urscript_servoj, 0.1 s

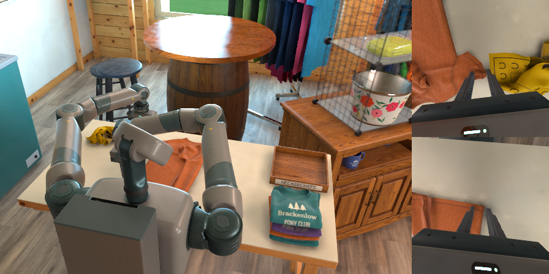R joints 107 -12 -100 92 -73 79 -76, 438 200 22, -1 -6 -100, 6 100 -6, 35. L joints 98 32 -99 67 -80 87 -149, 747 258 22, 0 -5 -100, 6 100 -6, 36. Torso joints 528. Base. Camera -658 -340 1045, 82 18 -55, 23 -97 2
servoj([1.8594, -0.2181, -1.7516, 1.6029, -1.2732, 1.3807, -1.3223]) # right
rq_move(185) # right
servoj([1.7037, 0.5516, -1.7194, 1.1721, -1.3925, 1.5118, -2.5976]) # left
rq_move(182) # left
set_torso([0.528])
set_base([0.000, 0.000, 0.0000])

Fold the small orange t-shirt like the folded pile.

servoj([1.8532, -0.2188, -1.7571, 1.6036, -1.2804, 1.3762, -1.3214]) # right
servoj([1.6978, 0.5530, -1.7203, 1.1748, -1.3961, 1.5058, -2.5967]) # left
